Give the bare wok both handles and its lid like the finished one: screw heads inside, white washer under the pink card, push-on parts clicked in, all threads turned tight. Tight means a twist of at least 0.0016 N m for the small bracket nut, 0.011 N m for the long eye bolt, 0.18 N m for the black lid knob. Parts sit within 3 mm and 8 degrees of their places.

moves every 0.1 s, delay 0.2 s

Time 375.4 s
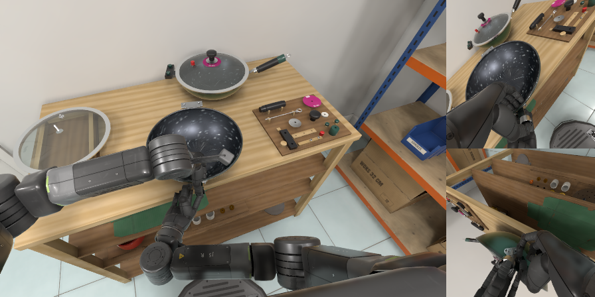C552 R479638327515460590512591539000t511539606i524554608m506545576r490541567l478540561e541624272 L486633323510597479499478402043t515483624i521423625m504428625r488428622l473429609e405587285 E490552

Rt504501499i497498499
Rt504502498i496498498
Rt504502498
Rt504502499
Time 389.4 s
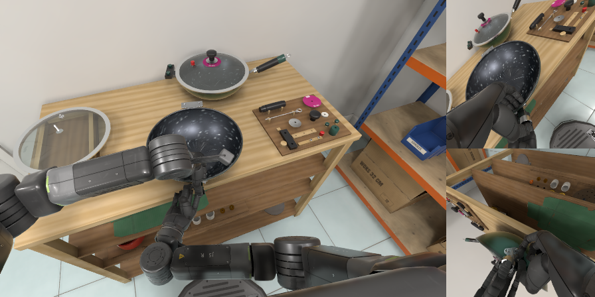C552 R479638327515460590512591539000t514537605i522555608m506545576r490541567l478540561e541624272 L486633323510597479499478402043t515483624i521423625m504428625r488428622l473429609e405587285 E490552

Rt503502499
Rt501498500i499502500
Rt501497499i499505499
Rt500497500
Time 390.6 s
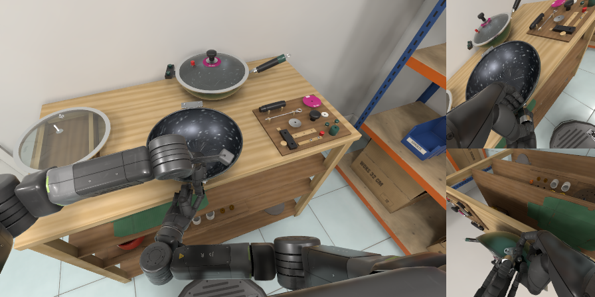C552 R479638327515460590512591539000t508536605i527556607m506545576r490541567l478540561e541624272 L486633323510597479499478402042t515483624i521423625m504428625r488428622l473429609e405587285 E490552

hold
hold
Rt502502499
hold
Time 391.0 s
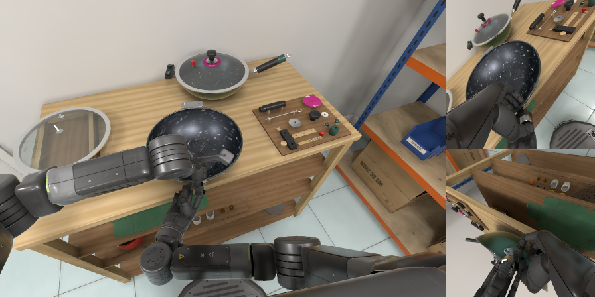C552 R479638326515460590512591539000t511539606i524553608m506545576r490541567l478540561e541624272 L486633323511597479499478402042t515483624i521423625m504428625r488428622l473429609e405587285 E490552

Rt502502498
Ri498498498
hold
Rt502502499
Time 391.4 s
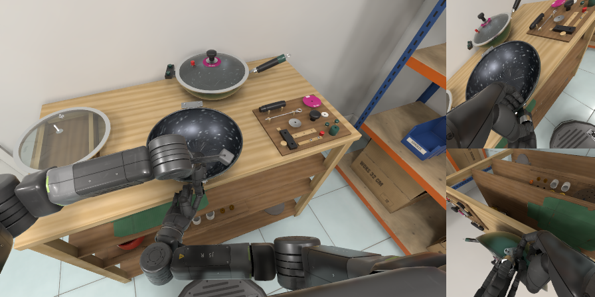C552 R479638327515460590512591539000t512538606i524554608m506545576r490541567l478540561e541624272 L486633323511597479499478402043t515483624i521423625m504428625r488428622l473429609e405587285 E490552

Rt501502499
Rt499500499i501500499
Rt498498499i503502499
Rt498497500i503503500
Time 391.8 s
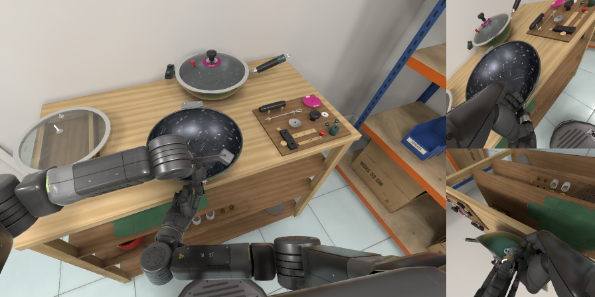C552 R479638327515460590512591539000t513538606i523554608m506545576r490541567l478540561e541624272 L486633323510597479499478402043t515483624i521423625m504428625r488428622l473429609e405587285 E490552

Rt500497500i501504500
Rt503497500i497503500
Rt505498500i494503500
Rt505499500
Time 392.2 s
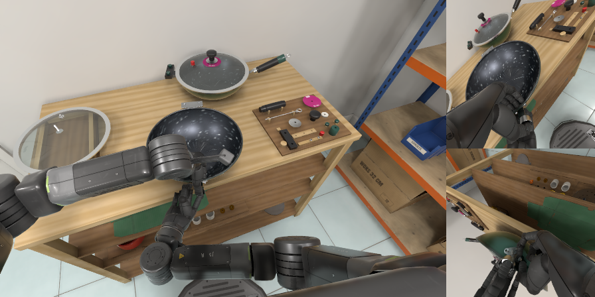C552 R479638327515460590512591539001t511535605i526557607m506545576r490541567l478540561e541624272 L486633323510597479499478402042t515483624i521423625m504428625r488428622l473429609e405587285 E490552

Rt499500500i500501500
Rt501499501i498502500m500499499r500499499l500499499
Rt502498502i498502501m500499498l501499499
Rt503498501
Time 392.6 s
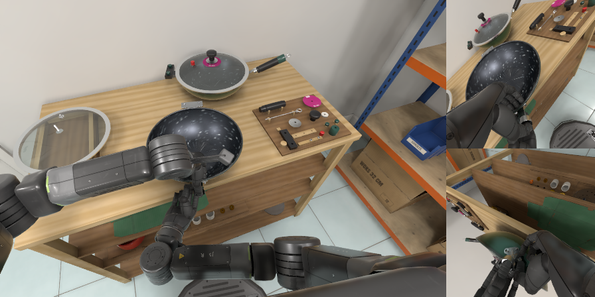C552 R479638327515460590512591539004t516534605i521560607m506545576r490541567l478540561e541624272 L486633323511597479499478402042t515483624i521423625m504428625r488428622l473429609e405587285 E490552

Ri499500500
hold
hold
hold
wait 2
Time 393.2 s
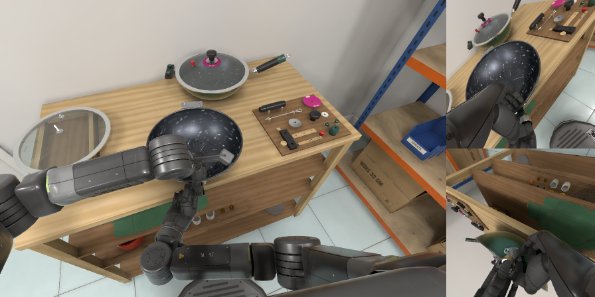C552 R479638327515460590512591539006t518532606i518562608m506544574r490540566l479539560e541624272 L486633323511597479499478402043t515483624i521423625m504428625r488428622l473429609e405587285 E490552

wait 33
Rt500501500i500499500
Rt500505500i500495500
hold
Ri501495500
Ri501495500
Rt500501500i501495500
Rt500498499i500499499r500500499l500500499
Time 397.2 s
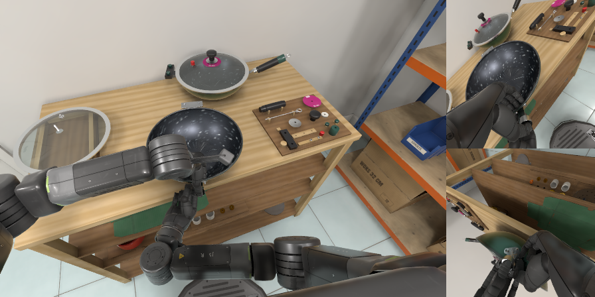C552 R479638327515460590512591539000t518536606i519557608m506544574r490540566l479539560e541624272 L486633323511597479499478402042t515483624i521423625m504428625r488428622l473429609e405587285 E490552

Rt500499499i500499498m500500498r500500497l500500498
Rt500501499i500497498m500500497l500500497
Rm500500497r500500497
Rm500500497l501501498
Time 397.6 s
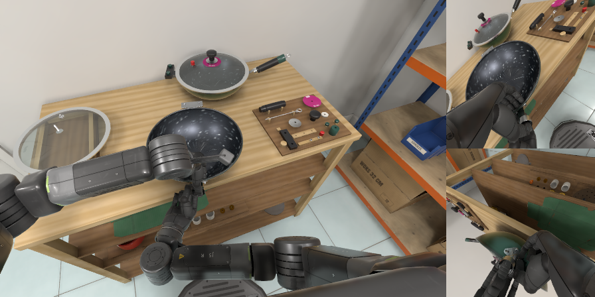C552 R479638327515460590512591539000t518535606i519555607m506544573r490540565l479539559e541624272 L486633323511597479499478402043t515483624i521423625m504428625r488428622l473429609e405587285 E490552

Rm500500497r500501498l500501498
hold
Rl500500499
hold
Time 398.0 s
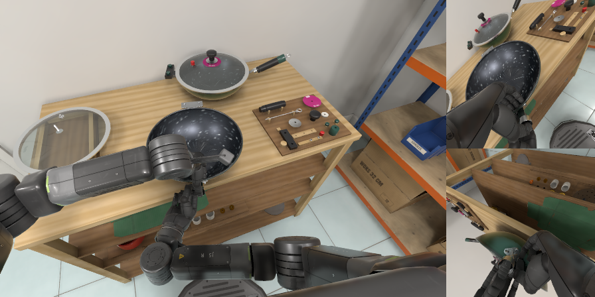C552 R479638327515460590512591539000t518536606i519555607m507544569r490540562l479540556e541624272 L486633323510597478500478402043t515483624i521423625m504428625r488428622l473429609e405587285 E490552

Rr500500499
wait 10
Ri500499499m500500501r500500501l500500501
Rt500499500i500504500m500500502r500500502l500500502
Rt500497500i501505500m500500503r500500503
Rt498497500i503503500m500500503l500500502
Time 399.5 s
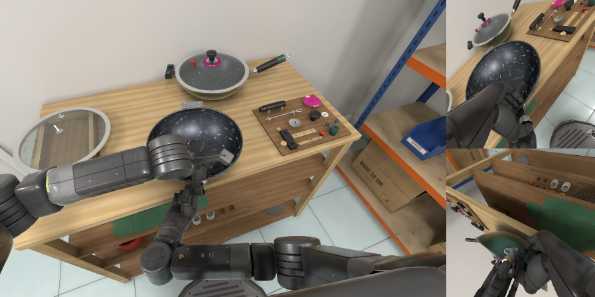C552 R479638327515460590512591539000t518536606i519555607m507544569r490541561l478540555e541624272 L486633323510597479500478402043t515483624i521423625m504428625r488428622l473429609e405587285 E490552

Rt494499500i505500500m500500503r500500502
Rt492501500i507497500r500500502l501500502
Rt493502500m500501502
Rt497503500i502496500r500500502
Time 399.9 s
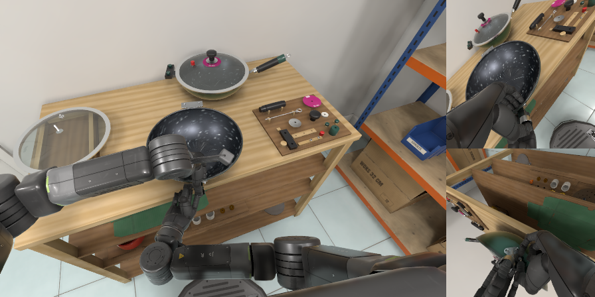C552 R479637327515460590512591539002t514534606i523558607m507544573r490541564l478540558e541624272 L486633323510597479499478402043t515483624i521423625m504428625r488428622l473429609e405587285 E490552

Rt501504499i498495499l500500501
Rt504505499i496494499m500500501
Rt505504499
Rl500500501
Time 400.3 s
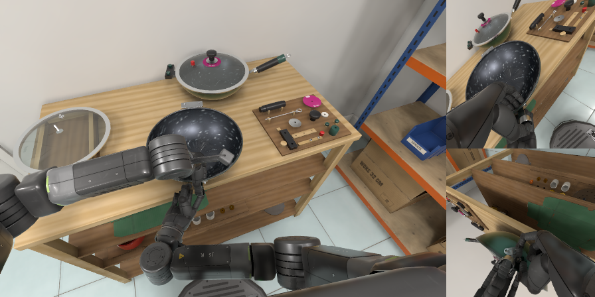C552 R479638327515460590512591539000t510538605i526553607m507544574r490541566l479540559e541624272 L486633323511597479499478402043t515483624i521423625m504428625r488428622l473429609e405587285 E490552

Ri498497498r500500501
Rt503502499i497497498m500500501
Rt504502499i497498498
Rt504502499i497497498
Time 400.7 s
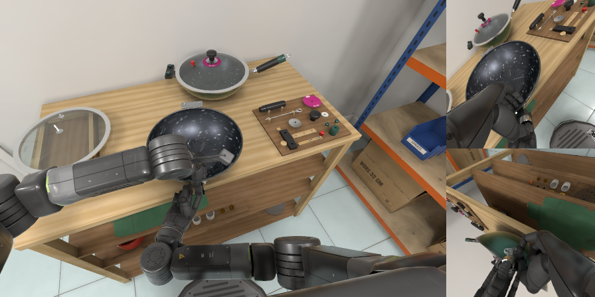C552 R479638326515460590512591539000t513538606i524554608m507544575r490541567l478540560e541624272 L486633323511597479499478402043t515483624i521423625m504428625r488428622l473429609e405587285 E490552

Rt504502499i497497498
hold
Rt503503498
Rt502499499i500500499
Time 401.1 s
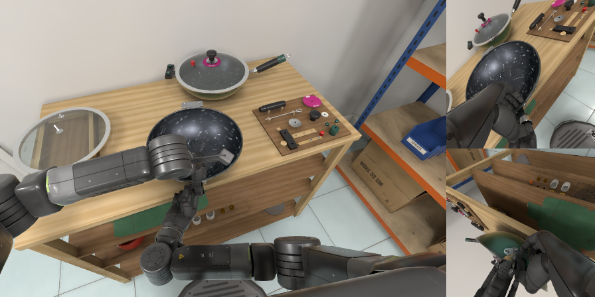C552 R479638326515460590512591539000t516537606i519555608m507544576r490541567l478540560e541624272 L486633323510597479500478402043t515483624i521423625m504428625r488428622l473429609e405587285 E490552

Rt502498499i500503499
Rt501497499i499505499
Rt499497500i501504500
Rt495499500i504501500
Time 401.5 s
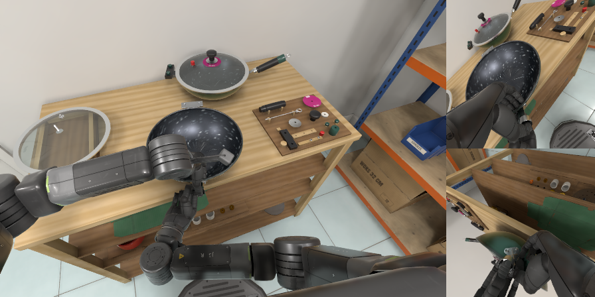C552 R479638327515460590512591539000t519535605i519556607m507544576r490541567l478540560e541624272 L486633323510597479499478402042t515483624i521423625m504428625r488428622l473429609e405587285 E490552

Rt492501500i508498500
Rt491502500i507496500
Rt495502500i504496500
Rt500503500i500496499
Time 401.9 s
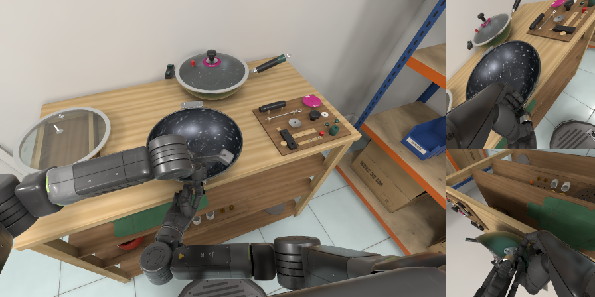C552 R479637327515460590512591539001t511535605i526557607m507544576r490541567l478540560e541624272 L486633323510597479499478402042t515483624i521423625m504428625r488428622l473429609e405587285 E490552

Rt503505500i497495499
Rt504505499i496495499
Rt503503500
Rt503502499
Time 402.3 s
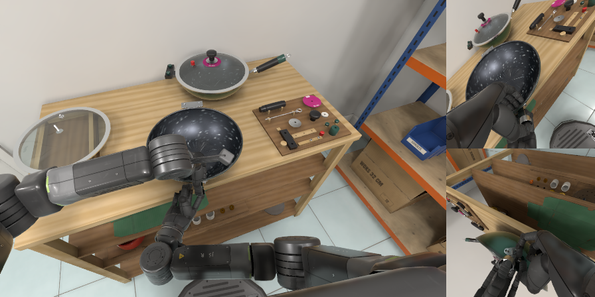C552 R479638327515460590512591539000t511538605i525553607m507544576r490541567l478540560e541624272 L486633323510597479499478402043t515483624i521423625m504428625r488428622l473429609e405587285 E490552

Rt503502499i498497498
Rt503502498i497497498
Rt504502498i497498498
Rt504502499i497497498
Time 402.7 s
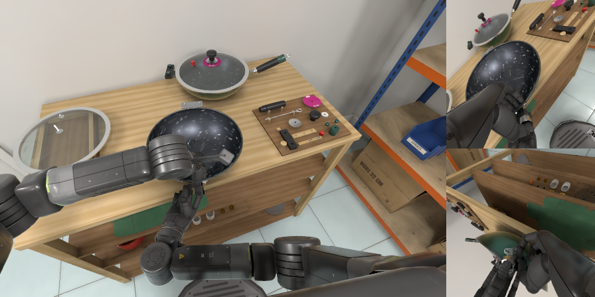C552 R479638327515460590512591539000t513537606i524554608m507544576r490541567l478540560e541624272 L486633323510597479499478402043t515483624i521423625m504428625r488428622l473429609e405587285 E490552

Rt504502499i497497498
hold
Rt503503498
Rt502499499i500502499
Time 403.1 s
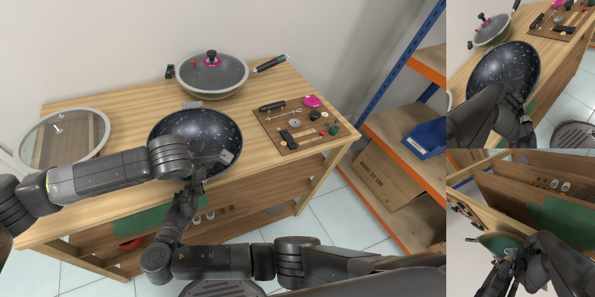C552 R479638326515460590512591539000t517536606i519555608m507544576r490541567l478540560e541624272 L486633323510597479500478402043t515483624i521423625m504428625r488428622l473429609e405587285 E490552

Rt502497499i500504499
Rt500497500i500504500
Rt497498500i503503500
Rt493500500i506500500
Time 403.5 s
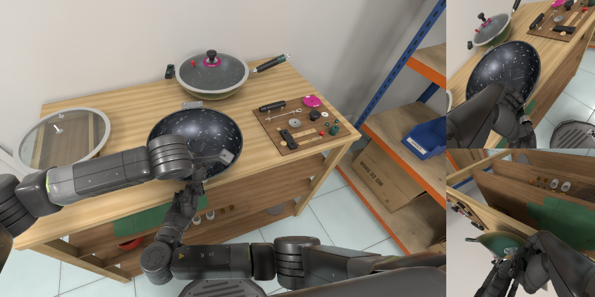C552 R479637327515460590512591539001t519535605i519557607m507544576r490541567l478540560e541624272 L486633323510597479499478402042t515483624i521423625m504428625r488428622l473429609e405587285 E490552

Rt491501500i508497500
Rt493502500i505496500
Rt497503500i501496499
Rt502505500i498495499
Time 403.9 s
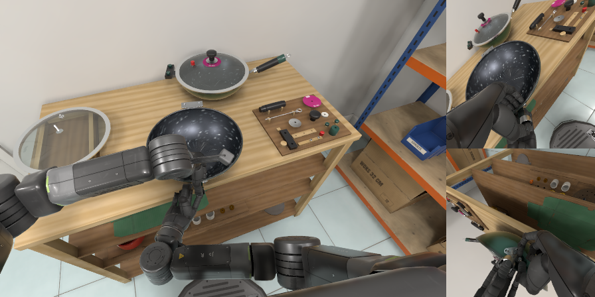C552 R479638327515460590512591539001t511535605i526557607m507544576r490541567l478540560e541624272 L486633323511597479499478402042t515483624i521423625m504428625r488428622l473429609e405587285 E490552

Rt504505499i497494499
Rt504503500i497496500
Ri497497499
Rt503502499
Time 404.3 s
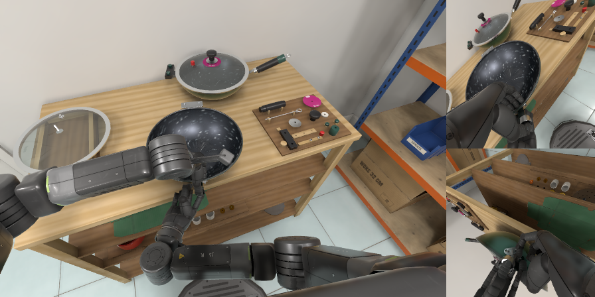C552 R479638327515460590512591539000t511538606i525552607m507544576r490541567l478540560e541624272 L486633323511597479499478402042t515483624i521423625m504428625r488428622l473429609e405587285 E490552

Rt503502498i497498498
Rt504502498i497498498
Ri497498498
Rt504502499i498497498
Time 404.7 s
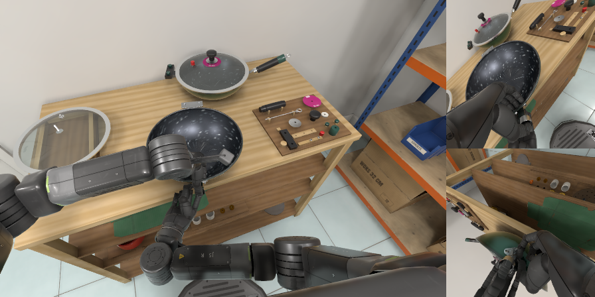C552 R479638326515460590512591539000t514537606i523554608m507544576r490541567l478540560e541624272 L486633323510597479500478402043t515483624i521423625m504428625r488428622l473429609e405587285 E490552

Ri498497498
Rt503503499
Rt502499500i499500500
Rt502498499i500503499
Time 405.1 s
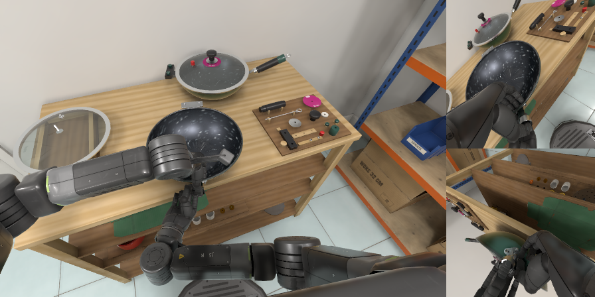C552 R479638326515460590512591539000t517537606i519555608m507544576r490541567l478540560e541624272 L486633323510597479500478402043t515483624i521423625m504428625r488428622l473429609e405587285 E490552

Rt501497499i499504499
Rt498497500i501504500
Rt494499500i505501500
Rt491501500i508498500
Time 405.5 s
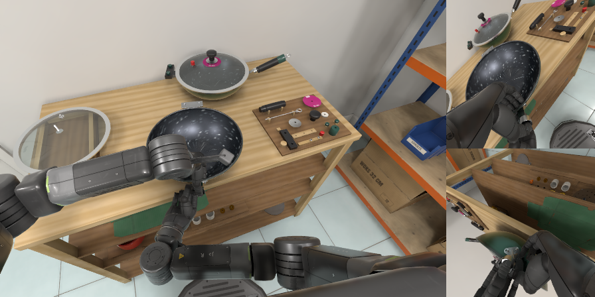C552 R479637327515460590512591539003t518534605i519559607m507544576r490541567l478540560e541624272 L486633323510597479499478402042t515483624i521423625m504428625r488428622l473429609e405587285 E490552

Rt492502500i507497500
Rt496502500i503496500
Rt501504500i499495499
Rt504505499i497494499
